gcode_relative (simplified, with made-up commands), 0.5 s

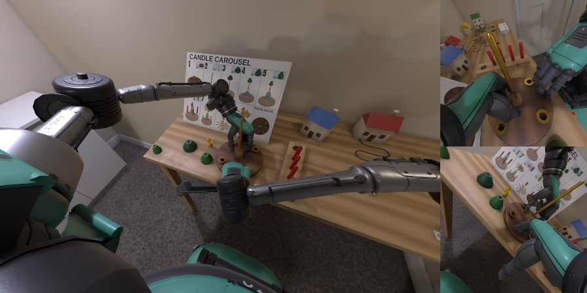R 331 107 30, 3 0 -100, 96 29 3, 96, tips 15 -12 123, 21 106 124, 4 106 125, -13 107 122, -28 104 102. L 466 119 48, -40 -2 -92, -7 100 1, 19, tips 15 -23 124, 15 -71 125, 6 -43 73, -10 -40 65, -21 -39 59. Base. Head 23 42. Camera 137 33 474, 58 29 -76, 38 -92 -6

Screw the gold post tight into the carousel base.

T1 G91 G1 X0.0 Y0.0 Z0.0 A0.0 B0.0 C0.0 S88.3
T2 G91 G1 X-0.8 Y1.1 Z-0.4 A-0.4 B0.0 C43.0 S19.6
T2 M100 (ring) 0.5 0.2 1.1
